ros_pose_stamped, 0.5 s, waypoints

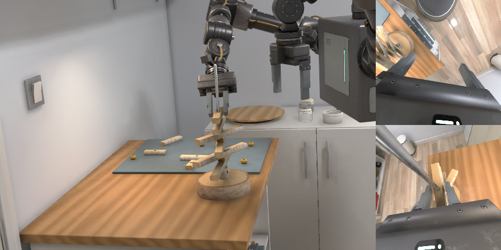R 505 62 242, 12 70 -71, 97 -23 -6, 33. L 341 259 321, 0 0 -100, -34 94 0, 110. Base. Camera 702 1667 611, -6 -97 -24, -99 9 -8
right_pose: {position: {x: 0.5052, y: 0.0623, z: 0.2425}, orientation: {x: -0.731, y: -0.564, z: -0.283, w: 0.258}}
right_gripper: {position: 0.0332}
left_pose: {position: {x: 0.3411, y: 0.2593, z: 0.3215}, orientation: {x: -0.174, y: 0.985, z: -0.002, w: 0.001}}
left_gripper: {position: 0.1100}
base: {forward: 0.0000, left: 0.0000, turn_left: 0.000}

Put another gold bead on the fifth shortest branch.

right_pose: {position: {x: 0.5031, y: 0.0522, z: 0.2518}, orientation: {x: -0.732, y: -0.565, z: -0.283, w: 0.257}}
right_gripper: {position: 0.0386}
left_pose: {position: {x: 0.3412, y: 0.2593, z: 0.3215}, orientation: {x: -0.174, y: 0.985, z: -0.002, w: 0.001}}
base: {forward: 0.0002, left: 0.0000, turn_left: 0.000}
